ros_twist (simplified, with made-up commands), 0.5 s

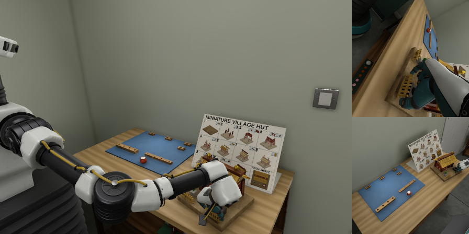R 396 -598 54, 39 -9 -92, 22 98 0, 46, tips 15 5 124, 15 88 125, 6 45 63, -10 42 56, -22 42 51. Base. Camera -195 -898 665, 75 57 -33, 59 -81 -5

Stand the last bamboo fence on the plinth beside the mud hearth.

twist: {linear: {x: 0.000, y: 0.000, z: -0.002}, angular: {x: 0.00, y: 0.00, z: 0.00}}
gripper: {position: 0.049}
thumb: {thumb_x: 0.000, thumb_y: -0.026, thumb_z: 0.000}
index: {index_x: -0.001, index_y: 0.026, index_z: 0.000}
middle: {middle_x: 0.000, middle_y: 0.000, middle_z: 0.000}
ring: {ring_x: 0.001, ring_y: 0.000, ring_z: -0.003}
little: {little_x: 0.000, little_y: 0.000, little_z: 0.000}
cmd_vel: {linear: {x: 0.000, y: 0.000}, angular: {z: 0.000}}
